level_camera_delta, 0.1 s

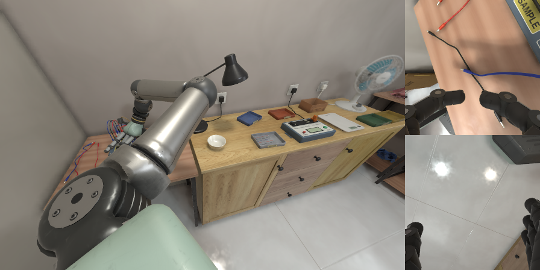R 481 557 -187, 0 100 0, -71 0 71, 126, tips 0 -75 145, 23 74 147, 0 74 147, -23 74 147. L -358 460 471, -40 83 -39, 21 49 84, 16, tips 0 17 129, 23 -103 129, 0 -16 130, -23 -102 129. Base. Head 45 38. Camera 552, 0 62 79, 100 0 0

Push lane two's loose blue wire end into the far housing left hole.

R500500500500500500500 L492506486509457518500t500500500i500500500m500500500r500500501 B500500500
